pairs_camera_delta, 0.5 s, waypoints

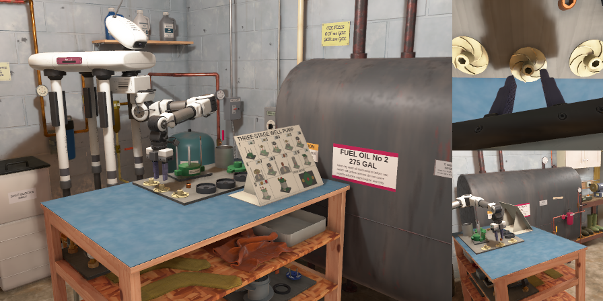R -272 109 1721, 2 98 22, 83 11 -55, 38. Base. Camera 542, -1 -98 -21

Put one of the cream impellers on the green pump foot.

position x=+1 y=+35 z=+7 rotation rx=-0.2 ry=-0.1 rz=+0.4
